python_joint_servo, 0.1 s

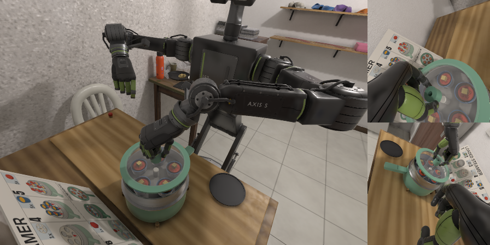R joints 93 66 -76 118 104 -67 -8, 414 -191 1067, 0 0 -100, 50 87 0, 27, tips 16 18 107, 16 76 108, 6 43 74, -10 40 66, -21 39 59. L joints 98 36 -94 95 86 -53 17, 541 65 1022, 1 -1 -100, -71 71 -1, 15, tips 16 -27 124, 16 -67 125, 6 -46 62, -10 -43 56, -22 -42 51. Torso joints 422. Base. Camera 772 302 1378, -67 -45 -59, -60 80 8
right.servo_j([1.615, 1.160, -1.332, 2.060, 1.807, -1.166, -0.140])
right.gripper.move(0.027)
right.move_thumb(0.016, 0.018, 0.107)
right.move_index(0.016, 0.076, 0.108)
right.move_middle(0.006, 0.043, 0.074)
right.move_ring(-0.010, 0.040, 0.066)
right.move_little(-0.021, 0.039, 0.059)
left.servo_j([1.713, 0.637, -1.648, 1.665, 1.503, -0.931, 0.299])
left.gripper.move(0.015)
left.move_thumb(0.016, -0.027, 0.124)
left.move_index(0.016, -0.067, 0.125)
left.move_middle(0.006, -0.046, 0.062)
left.move_ring(-0.010, -0.043, 0.056)
left.move_little(-0.022, -0.042, 0.051)
torso.move(0.422)
base.move(0.000, 0.000, 0.000)

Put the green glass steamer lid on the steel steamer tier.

right.move_thumb(0.017, 0.018, 0.107)
right.move_index(0.016, 0.076, 0.107)
right.move_middle(0.006, 0.043, 0.073)
right.move_ring(-0.010, 0.040, 0.065)
right.move_little(-0.021, 0.040, 0.060)
left.servo_j([1.709, 0.637, -1.649, 1.665, 1.499, -0.927, 0.299])
left.gripper.move(0.000)
left.move_thumb(0.017, -0.046, 0.118)
left.move_index(0.017, -0.049, 0.120)
left.move_middle(0.006, -0.045, 0.063)
left.move_little(-0.022, -0.042, 0.052)
